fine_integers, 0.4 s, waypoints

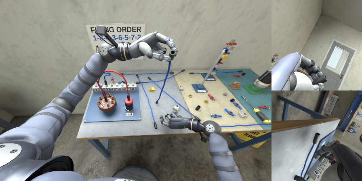R 482 -98 64, 80 44 -40, -56 79 -25, 65, tips 15 7 124, 24 87 125, 7 87 125, -10 40 66, -22 39 60. L 435 -10 479, -47 -87 -15, -74 48 -47, 11, tips 14 -33 124, 23 -59 126, 6 -59 125, -10 -42 56, -22 -41 51. Base. Camera 127 19 638, 65 16 -74, 24 -97 0
48230,-9842,6425,-7566,18297,1461,6532,1481,664,12445,2363,8683,12539,656,8707,12513,-998,4038,6628,-2158,3941,5975,43530,-1047,47900,5335,-17907,11408,1083,1431,-3315,12404,2320,-5853,12571,566,-5943,12499,-1040,-4214,5611,-2190,-4150,5132,0,0,0

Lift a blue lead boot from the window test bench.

50630,-8145,5204,-7511,18306,1543,4197,1480,2004,12443,2361,7452,12540,656,7484,12514,-1009,4042,6565,-2132,3936,6021,43550,-1057,47898,5328,-17910,11405,0,1704,-5540,11563,2108,-4536,12074,530,-5062,12079,-1061,-4239,5582,-2123,-4067,5197,3,0,2
